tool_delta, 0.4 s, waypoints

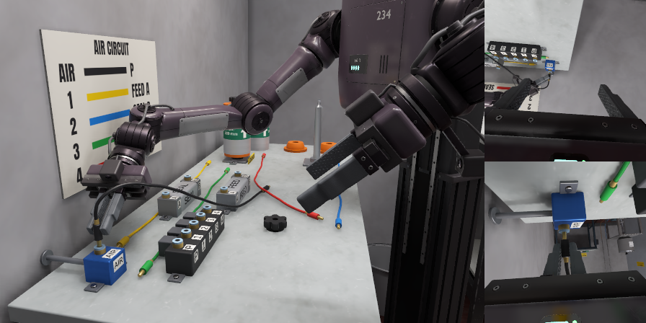R -242 267 588, -10 54 -84, 99 0 -13, 12. L 85 138 424, -73 66 18, -24 0 -97, 110. Base. Camera 356, 0 26 97, 100 1 0

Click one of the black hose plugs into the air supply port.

R511501507500500500488 L500500499 B500500500
